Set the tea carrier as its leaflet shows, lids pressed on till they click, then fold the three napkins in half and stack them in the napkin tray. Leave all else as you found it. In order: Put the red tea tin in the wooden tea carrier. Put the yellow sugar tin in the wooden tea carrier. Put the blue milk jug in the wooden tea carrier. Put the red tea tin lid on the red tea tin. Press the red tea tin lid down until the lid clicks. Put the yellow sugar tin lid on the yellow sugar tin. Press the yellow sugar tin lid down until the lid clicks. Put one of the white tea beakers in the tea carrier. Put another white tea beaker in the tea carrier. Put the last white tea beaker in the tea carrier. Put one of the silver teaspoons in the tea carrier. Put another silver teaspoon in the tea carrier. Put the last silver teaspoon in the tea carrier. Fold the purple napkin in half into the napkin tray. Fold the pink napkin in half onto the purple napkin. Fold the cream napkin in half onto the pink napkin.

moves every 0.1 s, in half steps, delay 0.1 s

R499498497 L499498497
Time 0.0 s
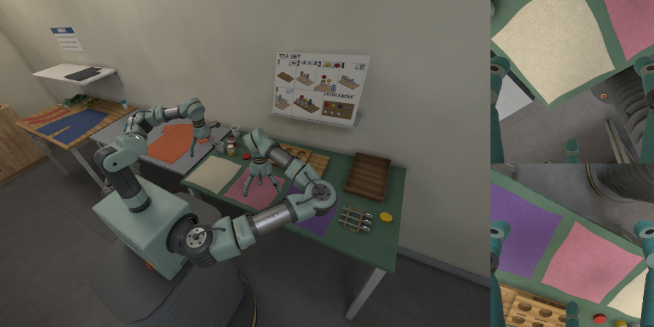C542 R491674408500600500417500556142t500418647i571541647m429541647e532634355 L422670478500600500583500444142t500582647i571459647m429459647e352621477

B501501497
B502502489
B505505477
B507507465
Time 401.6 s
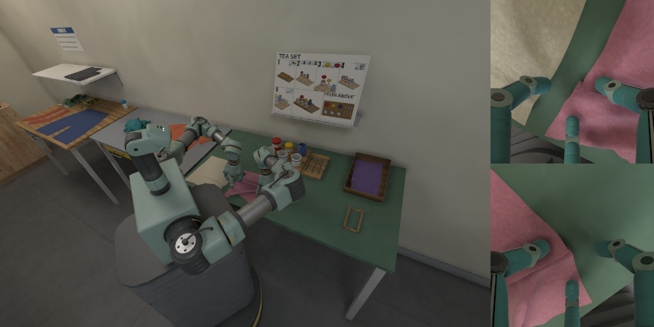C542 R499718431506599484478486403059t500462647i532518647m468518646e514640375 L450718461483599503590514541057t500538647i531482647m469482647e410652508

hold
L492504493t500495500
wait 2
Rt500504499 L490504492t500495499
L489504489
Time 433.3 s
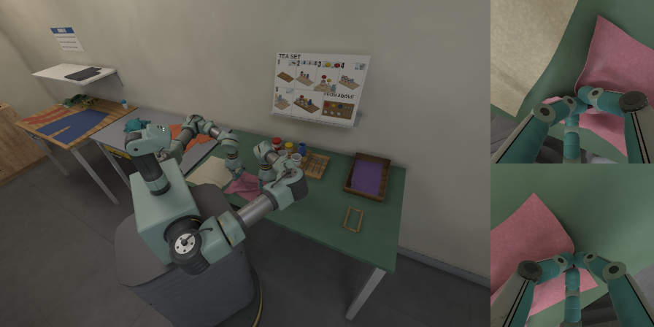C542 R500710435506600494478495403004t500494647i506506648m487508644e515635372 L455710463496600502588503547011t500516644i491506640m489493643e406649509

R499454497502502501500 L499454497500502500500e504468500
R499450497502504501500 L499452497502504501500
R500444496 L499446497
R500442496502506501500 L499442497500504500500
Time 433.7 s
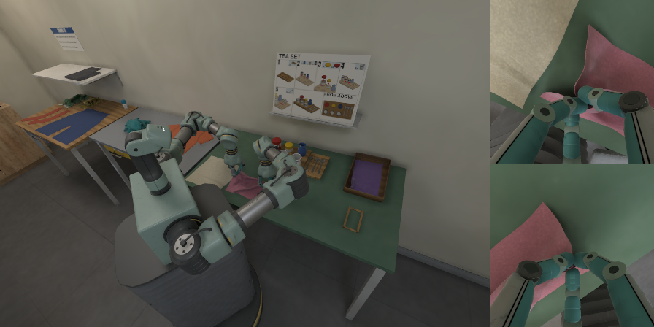C542 R500702435505600495476496403004t500494647i506506648m487508644e515630371 L455703463496600502589503546011t500516644i491506640m489493643e406644509

R500440496502506501500 L501438498500504500500
R501438498502508501500 L503438499500506500500
R503438499502508501500 L504436501500506500500
R503438499502510501500 L506438502503506499500
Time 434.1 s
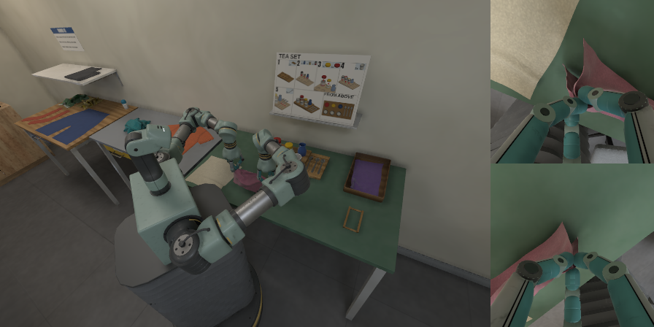C542 R500693434505600496473497404004t500494647i506506648m487508644e515624369 L455693463496600502590503543011t500516644i491506640m489493643e406638509

R505444498502510501500 L506442502503506499500
R504448500502510501500 L507448503
R504454500500510500500 L507454503503504499500
R504458500500510500500 L507458503503504499500
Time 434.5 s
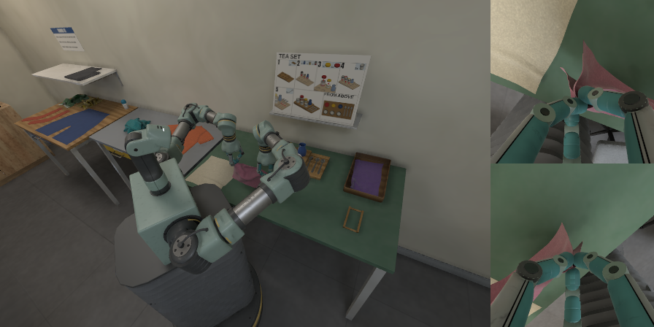C542 R501683435504600496467498405004t500494647i506506648m487508644e514618368 L456683464496600503592502540011t500516644i491506640m489493643e407632508

R503462499500508500500 L506464502503504499500
R501468498500508500500 L506468502501504498500
R501478498 L502478501
hold
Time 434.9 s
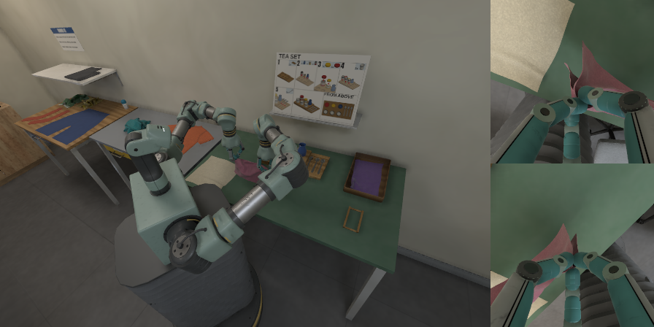C542 R501677435504600496462498407004t500494647i506506648m487508644e513614368 L458677465497600504592501538011t500516644i491506640m489493643e407628507

hold
hold
hold
R500498496
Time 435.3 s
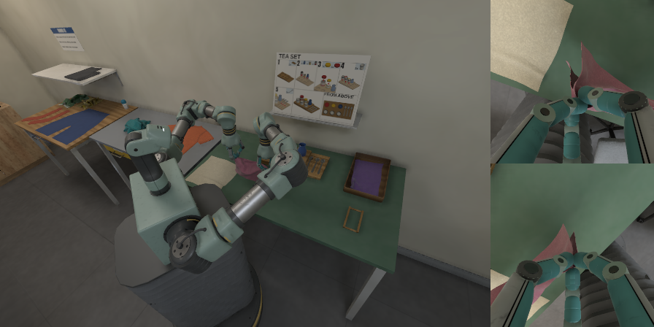C542 R502675435504600496461498408004t500494647i506506648m487508644e512614368 L458676465498600504593501538011t500516644i491506640m489493643e407627507

hold
hold
hold
hold
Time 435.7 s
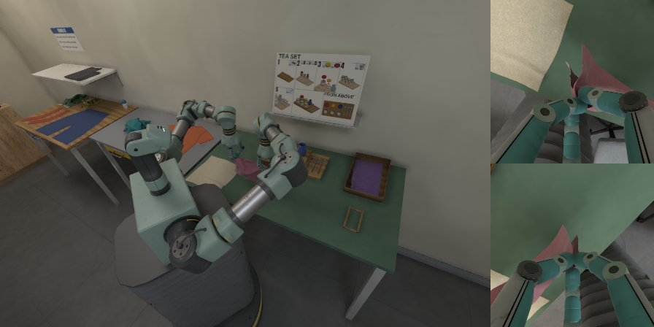C542 R502675435504600496461498408004t500494647i506506648m487508644e512614368 L458676465498600504593501538011t500516644i491506640m489493643e407627507

hold
hold
hold
hold
